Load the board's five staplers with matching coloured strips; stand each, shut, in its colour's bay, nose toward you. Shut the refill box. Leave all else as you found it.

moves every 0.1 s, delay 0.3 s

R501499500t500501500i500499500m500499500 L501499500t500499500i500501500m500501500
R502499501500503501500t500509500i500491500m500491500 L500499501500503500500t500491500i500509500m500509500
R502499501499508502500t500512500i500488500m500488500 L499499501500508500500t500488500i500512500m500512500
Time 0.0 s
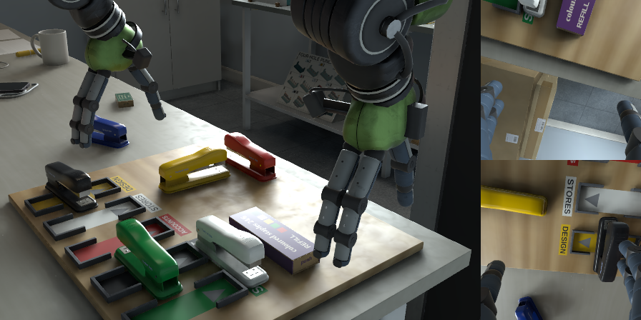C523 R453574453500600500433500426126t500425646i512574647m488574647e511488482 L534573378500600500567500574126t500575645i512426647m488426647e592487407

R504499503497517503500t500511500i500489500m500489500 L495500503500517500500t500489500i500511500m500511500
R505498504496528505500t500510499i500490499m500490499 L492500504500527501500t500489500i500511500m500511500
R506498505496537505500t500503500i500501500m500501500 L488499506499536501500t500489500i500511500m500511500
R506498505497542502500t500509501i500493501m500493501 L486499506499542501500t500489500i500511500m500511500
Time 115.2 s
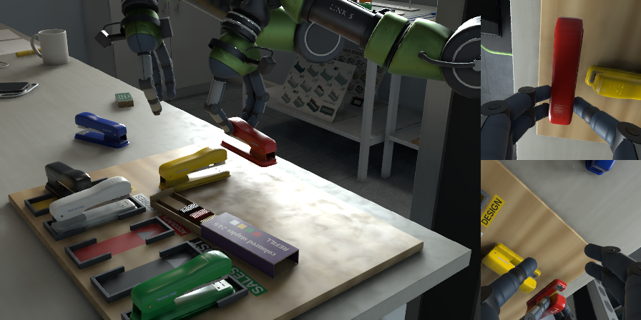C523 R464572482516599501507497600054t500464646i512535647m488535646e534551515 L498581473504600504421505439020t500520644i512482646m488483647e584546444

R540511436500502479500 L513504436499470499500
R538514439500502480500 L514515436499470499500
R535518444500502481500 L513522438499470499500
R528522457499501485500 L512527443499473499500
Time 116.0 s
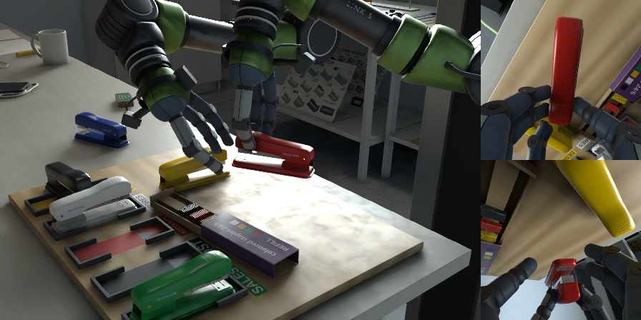C523 R491582440562578503506491599055t500464646i512535647m488535646e528549504 L505575438503600505467506406020t500520644i512482646m488483647e588548435

L503506491
L501501496500498500500
hold
hold
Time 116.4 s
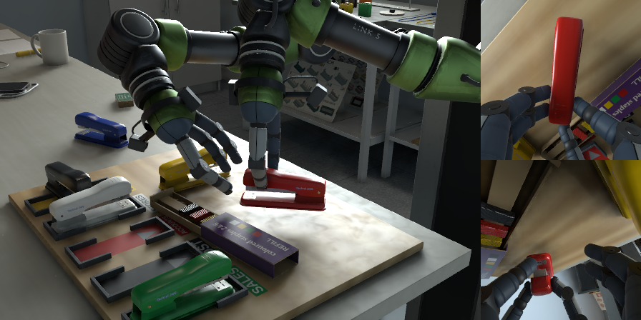C523 R494587436565576502507492599055t500464646i512535647m488535646e528549504 L507583427503600505485505401020t500520644i512482646m488483647e591549432

hold
L501501501499501498500
L500503501499501495500
L500507501
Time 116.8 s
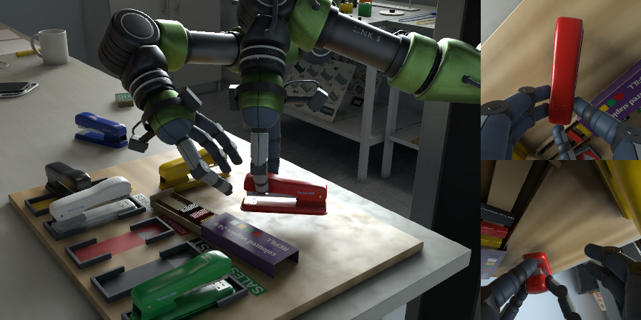C523 R494587436565576502507492599055t500464646i512535647m488535646e528549504 L507584426503600505487506401020t500520644i512482646m488483647e591549432

L500509501500500496500
L501510501
L501508501
hold
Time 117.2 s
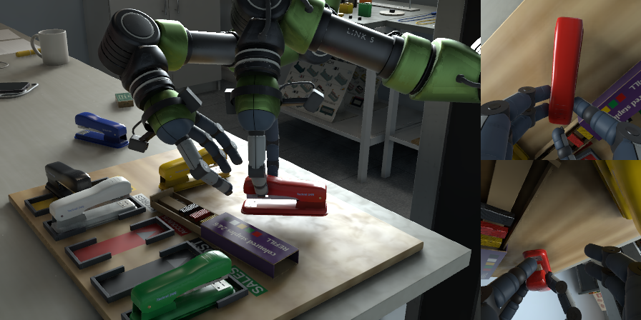C523 R494587436565576502507492599055t500464646i512535647m488535646e528549504 L507585426507600504486505401020t500520644i512482646m488483647e589549432

L501502500
hold
hold
hold
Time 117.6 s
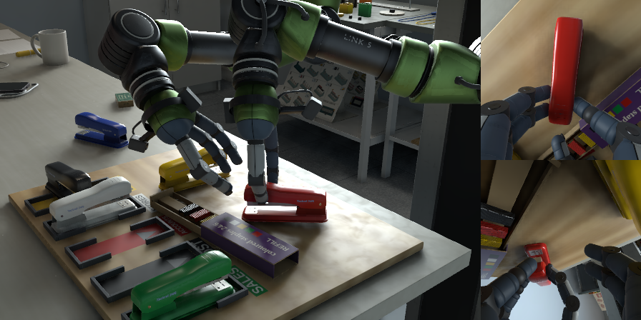C523 R494587436565576502507492599055t500464646i512535647m488535646e528549504 L507588426508600505486506401020t500520644i512482646m488483646e589548432

R503502500 Lt500485494i500513495m500513495
R507506500 Lt500495499i500504499m500505499
R512511499 Lt500501500i500499500m500499500
R515514499 L500500500500501500500t500502500i500498500m500498500
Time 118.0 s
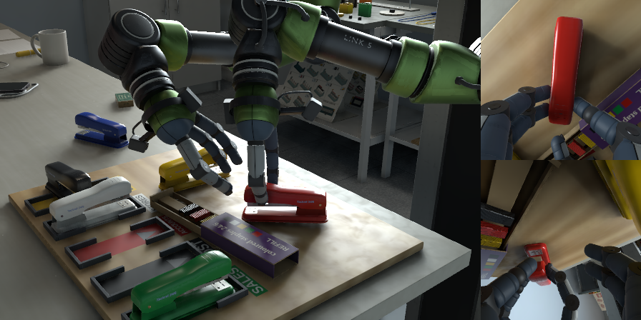C523 R494587436565576502507492599055t500464646i512535647m488535646e528549504 L507588426508600505486506401020t500520644i512483646m488483646e589548432

R515514499 L500500500500504501500t500503500i500497500m500497500
R512512499 L499500500501509502500t500504500i500496500m500496500
R509509499 L499500500501515503500t500509500i500490500m500490500
R506506499 L498500499502519504500t500506501
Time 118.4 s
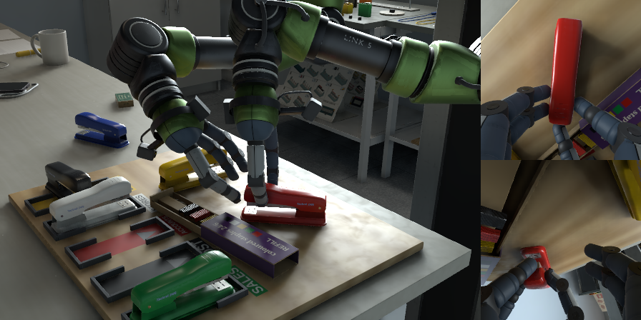C523 R497590436565576502507492599055t500464646i512535647m488535646e530549505 L507588426508600505486506401024t500522645i512480647m488481647e589548432

R505504500 L498500499502519505500i500494500
L498499499502516504500t500501501
L500499499501510503500t500501500
Rt500498501 L500499499501505502500
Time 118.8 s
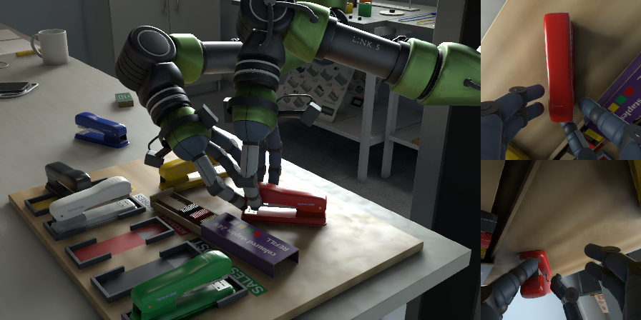C523 R499593436565576501507492599053t500465645i512535647m488535646e532550506 L506588426506600505469507405040t500529645i512472647m488472647e592549432

Rt500497501
hold
hold
Rt500496501 Lt500491500i500490500m500510500
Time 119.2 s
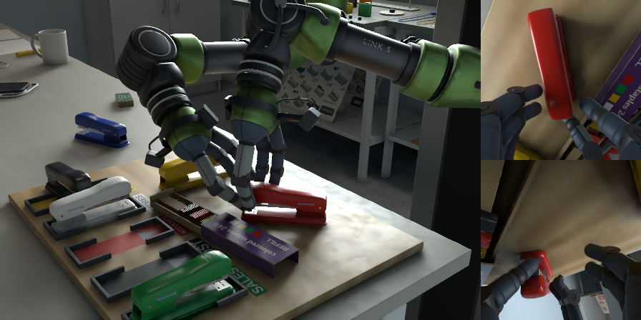C523 R499593436564576500508493599053t500465645i512535647m488535646e533550506 L505588426503600506458507409042t500530646i512471647m488471647e595550431

Lt500488500i500488500m500512501
Lt500490500m500512501
Lm500512500
Rt500495501 Lt500497500m500508499
Lt500496499m500512497
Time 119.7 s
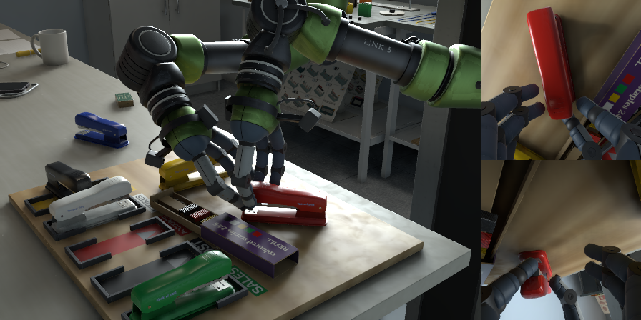C523 R499593436564576500508493599053t500465645i512535647m488535646e533550506 L505588426503600506458507409039t500527646i512467647m488475647e595550431

Lt500494499
Lt500492498
Rt500495502 Lt500491498
Lt500490497
Lt500489496
Rt500494501
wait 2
